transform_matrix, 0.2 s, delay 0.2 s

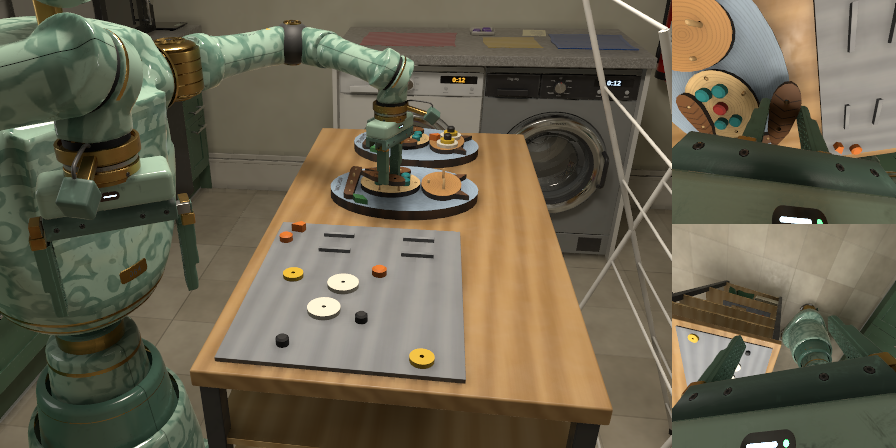R 481 -283 267, 0 0 -100, -65 -76 0, 110. L 415 463 96, 1 -1 -100, -9 -100 1, 36. Base. Camera 912 -631 594, -44 77 -45, 87 49 -2
right matrix: 0.764 -0.645 0.005 0.481 -0.645 -0.764 0.001 -0.283 0.003 -0.004 -1.000 0.267; gripper: 0.110
left matrix: 0.996 -0.087 0.007 0.415 -0.087 -0.996 -0.006 0.463 0.008 0.005 -1.000 0.096; gripper: 0.036
base: 0.000 0.000 0.000

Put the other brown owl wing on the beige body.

left matrix: 0.936 0.351 0.005 0.398 0.351 -0.936 0.003 0.520 0.006 -0.001 -1.000 0.083; gripper: 0.027
